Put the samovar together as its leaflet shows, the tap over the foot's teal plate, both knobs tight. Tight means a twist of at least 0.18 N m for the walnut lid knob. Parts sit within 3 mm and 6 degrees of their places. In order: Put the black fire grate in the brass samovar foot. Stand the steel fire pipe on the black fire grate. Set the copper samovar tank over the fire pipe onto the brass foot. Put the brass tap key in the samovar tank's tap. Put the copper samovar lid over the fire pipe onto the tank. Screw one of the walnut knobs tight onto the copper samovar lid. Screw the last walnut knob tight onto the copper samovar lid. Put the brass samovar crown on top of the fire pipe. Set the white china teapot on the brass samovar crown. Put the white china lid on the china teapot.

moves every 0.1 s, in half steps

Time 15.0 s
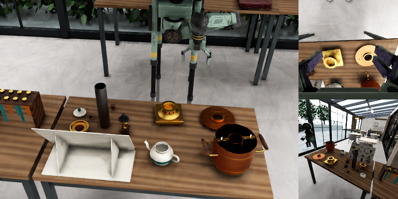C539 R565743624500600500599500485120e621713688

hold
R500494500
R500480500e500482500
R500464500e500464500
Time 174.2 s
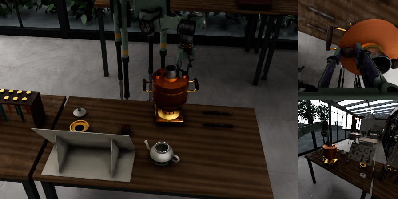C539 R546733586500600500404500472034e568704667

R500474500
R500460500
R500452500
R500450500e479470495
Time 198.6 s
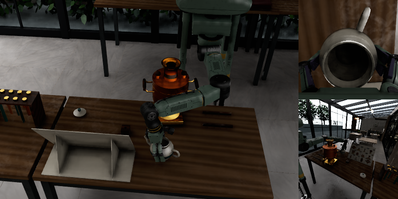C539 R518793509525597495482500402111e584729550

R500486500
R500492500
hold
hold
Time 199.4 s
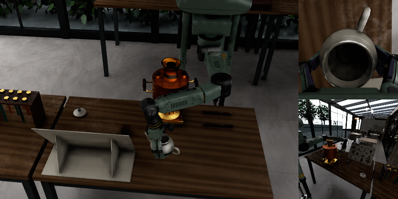C539 R518788511525597494476500403111e585727550

R506442525500530500500
R506428532500538500500
R509418536500546500500
R510412540502548499500e535450514
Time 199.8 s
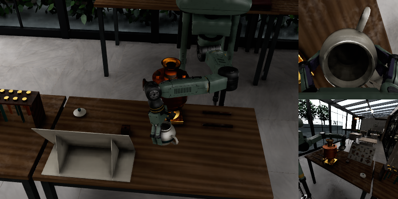C539 R520772518522597485447499415111e592719552

R510414540502546499500e531452515
R510412540502548499500e532454516
R510412540502548499500e533458518
R508412538502548499500e530464518
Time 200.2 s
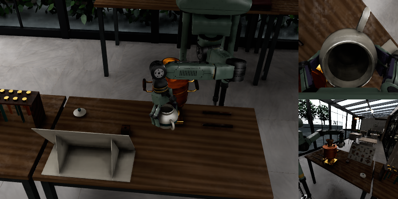C539 R522756525517596480424500435111e599709556

R508414538502548499500e527466517
R507412540500548500500e526466518
R508414541500546500500e523470518
R510412540502548499500e520474517
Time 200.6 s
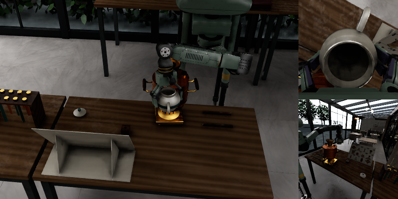C539 R524736535507596474404500470111e605702559

R508414538502548499500e516476515
R508414538502548499500e513476515
R508414541500548500500e509480513
R510416540500546500500e505482511
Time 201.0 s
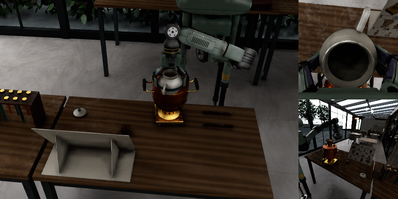C539 R525720542499596474400500502111e609697562

R510416540502546499500e504478512
R511426546502548499500e515466524
R515440554500546500500e523470525
R518456566500548500500e523490515
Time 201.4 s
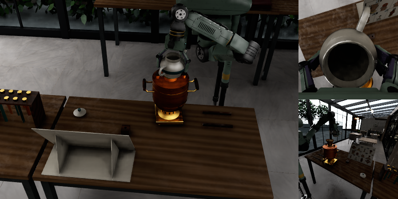C539 R529703554489596475409500541111e612692567

R523472575502548499500e524506505
R526488580502546499500e536500516
R528496586503546500500e538504514
R533500590503548500500e540506518
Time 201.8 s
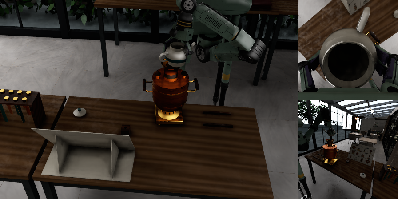C539 R534701570483596480426501567111e619692569

R534502587502548499500e539508516
R538508582502546499500e531518505
R539514573502542499500e522532493
R535520554504534499500e528528502
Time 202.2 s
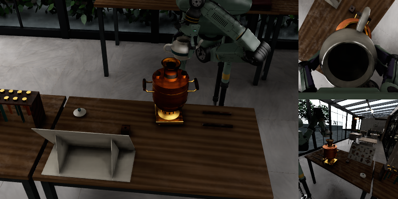C539 R543703588477596487455501589111e625696571

R528522539504526499500e534518512
R518518521502514499500e524510509
R507512510500506500500e511508502
R502506503
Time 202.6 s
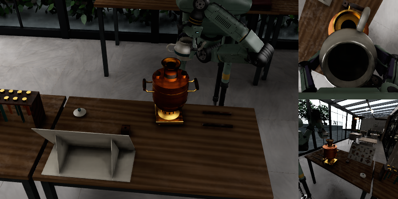C539 R546707592476597490464501593111e630699572

hold
hold
R500498500
R499500498
R492500496
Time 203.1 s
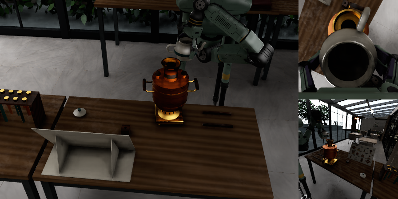C539 R546707592476597490464500593111e631699572

R482500493
R466502488
R451504481e469486488
R445506479502500499500e465482489
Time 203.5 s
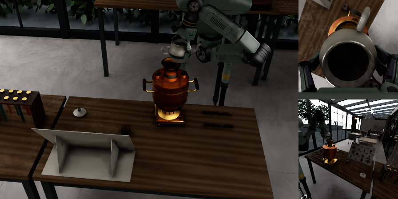C539 R538708589476597491464500593111e626697570

R446506480e465484489
R455506483e470490490
R469508488e481496491
R484510495e494502495
